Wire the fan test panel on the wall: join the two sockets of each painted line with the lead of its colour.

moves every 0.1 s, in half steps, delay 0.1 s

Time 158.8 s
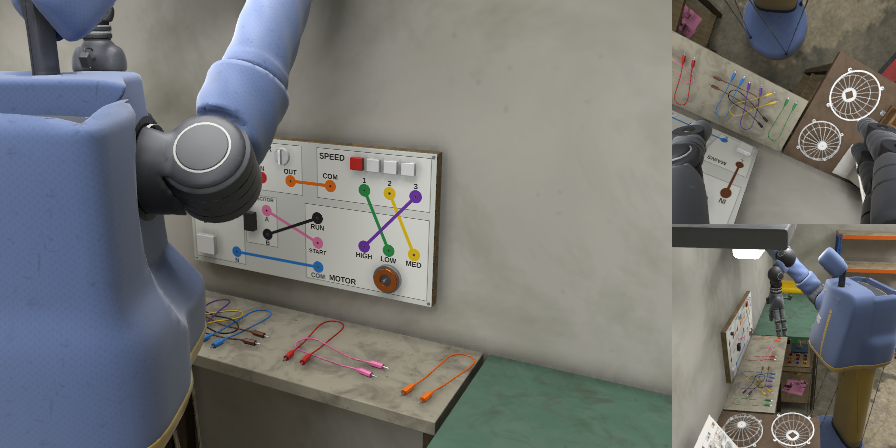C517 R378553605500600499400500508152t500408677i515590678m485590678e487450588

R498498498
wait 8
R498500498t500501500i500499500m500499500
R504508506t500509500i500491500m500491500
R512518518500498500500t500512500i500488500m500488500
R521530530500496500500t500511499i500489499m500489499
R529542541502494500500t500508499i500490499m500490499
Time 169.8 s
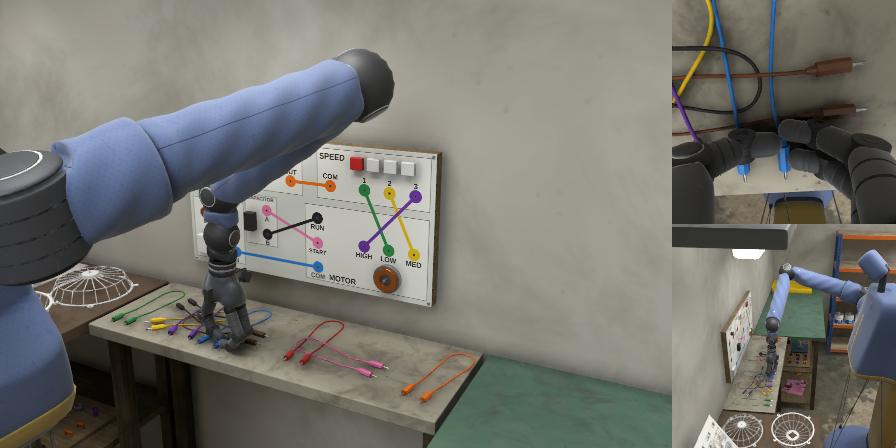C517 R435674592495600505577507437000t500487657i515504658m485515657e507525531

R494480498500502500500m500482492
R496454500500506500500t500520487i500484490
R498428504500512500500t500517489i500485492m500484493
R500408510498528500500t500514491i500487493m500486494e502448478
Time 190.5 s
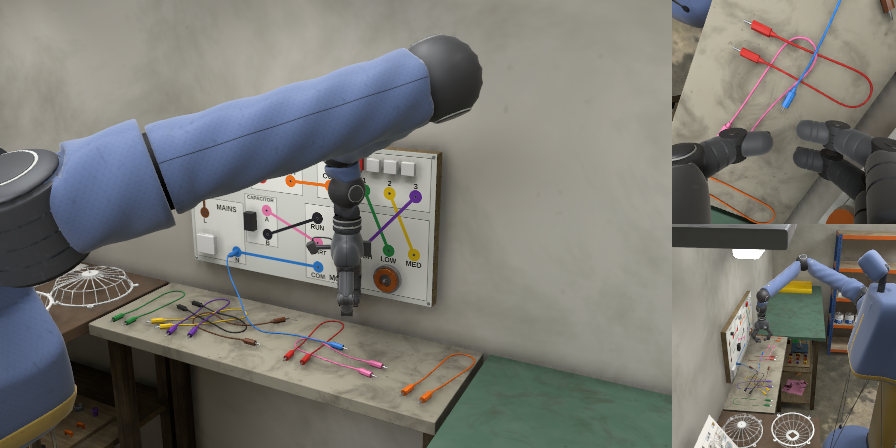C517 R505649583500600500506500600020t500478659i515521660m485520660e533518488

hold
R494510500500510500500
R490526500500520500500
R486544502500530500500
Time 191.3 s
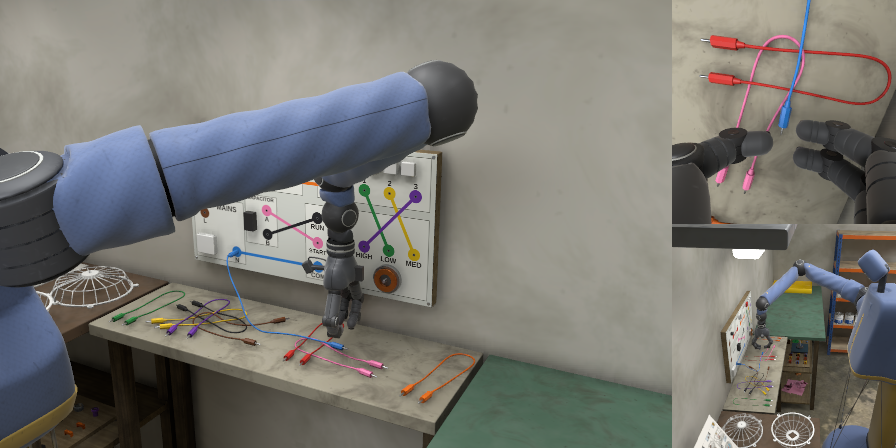C517 R501664584500600499537501593020t500478659i515521660m485520660e533527493

R492540500502512500500e502534508
R494528498e502524504
R496518500
R490508506500500500500
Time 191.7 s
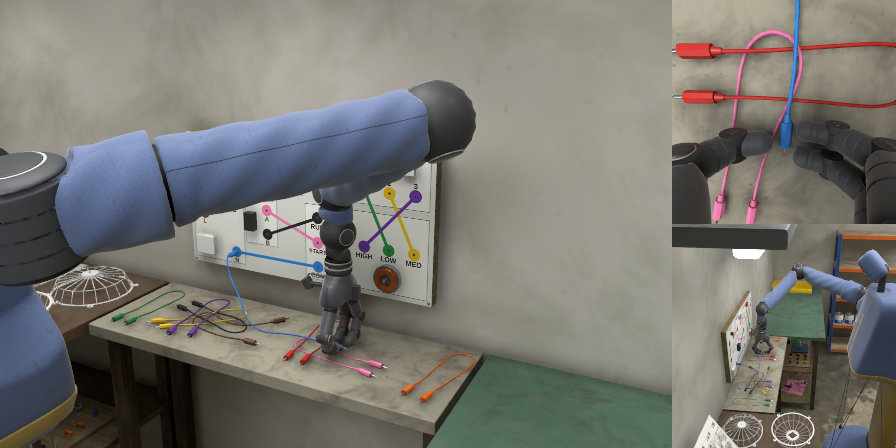C517 R500673584500600500545501589020t500478659i515521660m485520660e534534495

R482500512
R478498514
R478498512
R486500508
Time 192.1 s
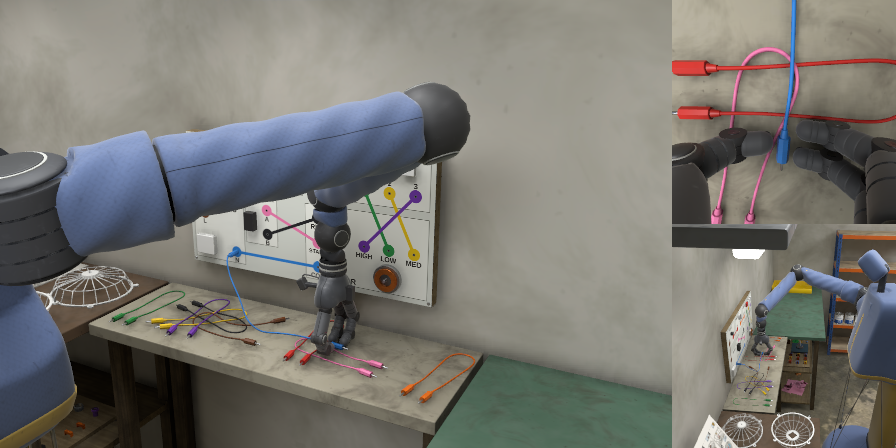C517 R496674586500600499545501589020t500478659i515521660m485520660e532536498

R494504502m500501500
hold
hold
R498492498
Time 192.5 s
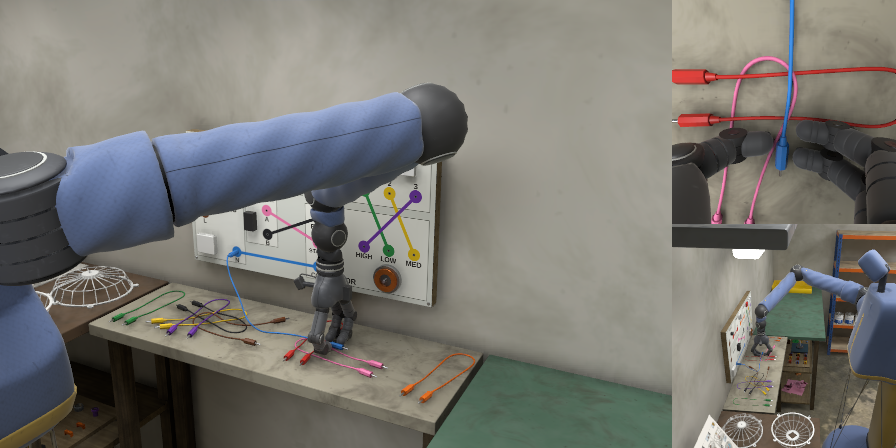C517 R495674587500600500546501589020t500478658i515521660m485520660e532536499

R498484498
R500484502
R502490504500502500500
R504496508500506500500
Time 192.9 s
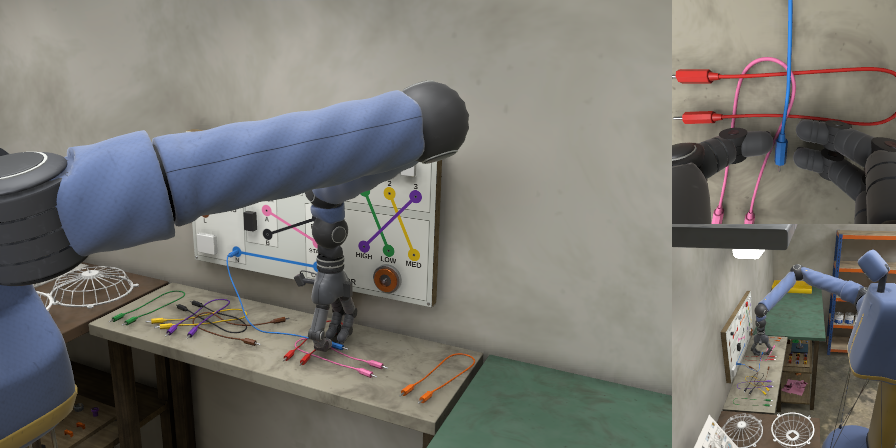C517 R496672588499600500546501589021t500478659i515521660m485521660e532535499

R504498512500510498500e496502510
R504498512500514498500e496502510
R502498508500514500500e498506506
R500502502
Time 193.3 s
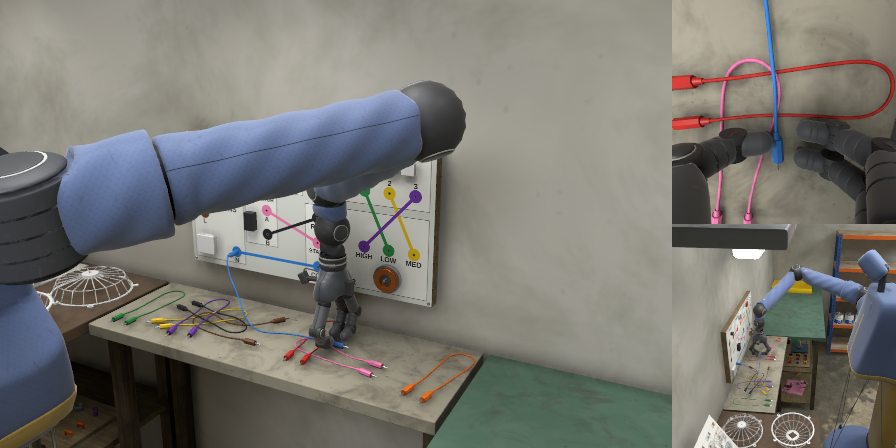C517 R497672590500600500553500585021t500478659i515521660m485521660e531535501

R498506500
R496508498
R496508498
R496506498t500500501
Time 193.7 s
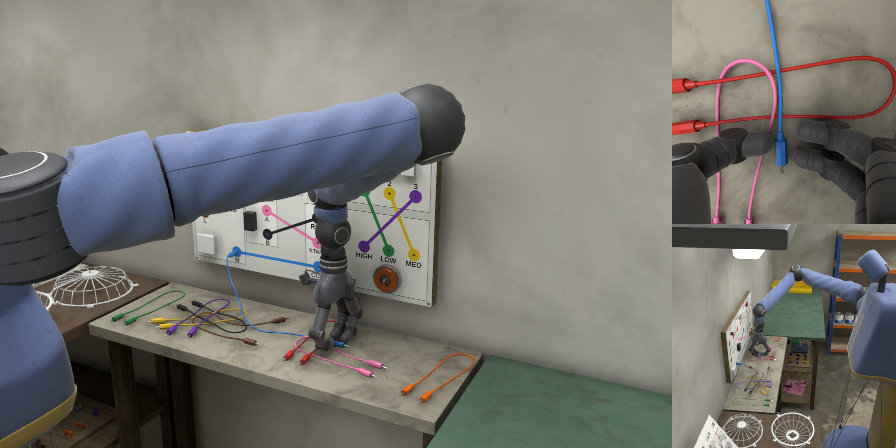C517 R497674590499600499555501584020t500478658i515521660m485521660e531536501

R498504500
Rt500499502
R498504500
Rt500499503
R494502502
R490500506t500498503
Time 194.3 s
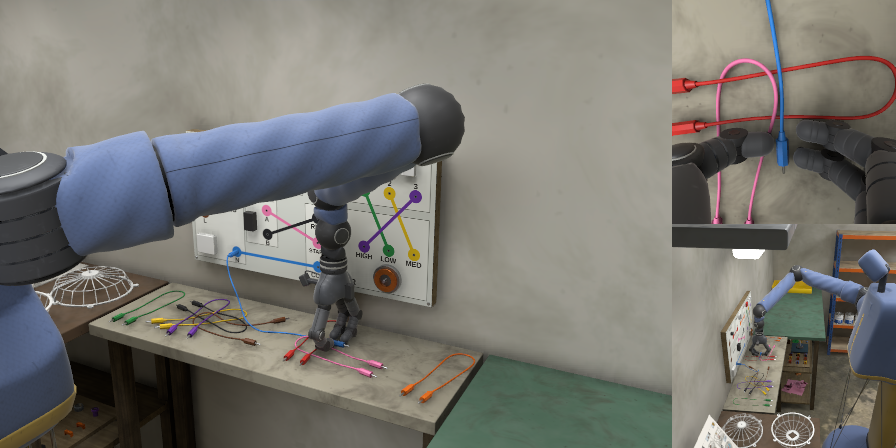C517 R497674590499600499555501584019t500479657i515521660m485521660e531537501

Rt500498503
R494504502t500498503
hold
Rt500497504
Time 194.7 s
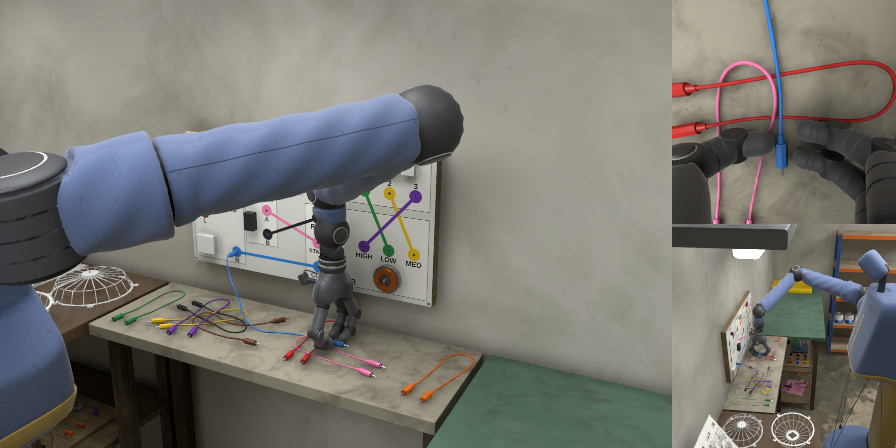C517 R496674590499600499555501584019t500479658i515521660m485521660e531537502

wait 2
Rt500503501i500495500m500495500
hold
Rt500498501i500495500m500495500
Rt500497501i500495500m500495500
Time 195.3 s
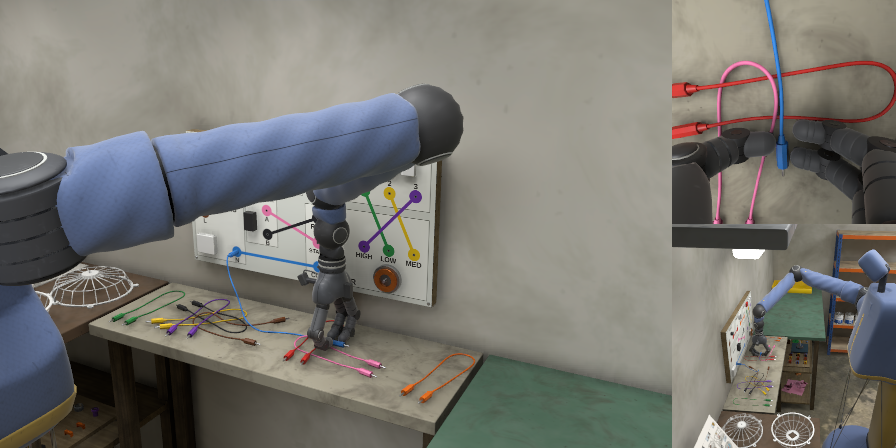C517 R496674590499600499554501584014t500481658i515517660m485517660e531537502

Ri500495500m500495500
Ri500495500m500495500
Ri500495500m500495500
Ri500495500m500495500
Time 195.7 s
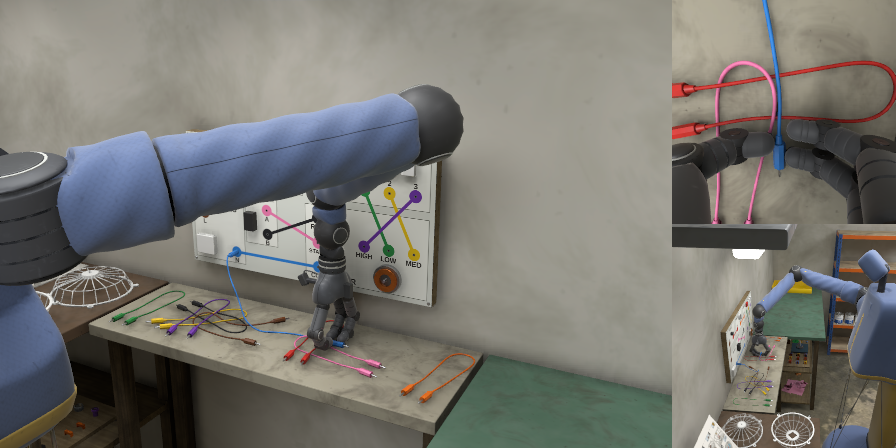C517 R496674591499600499555501584009t500479657i515510660m485511660e531537502

Ri500495500m500501500
Ri500495500m500502500
Ri500495500
Rt500503501i500499499m500496499
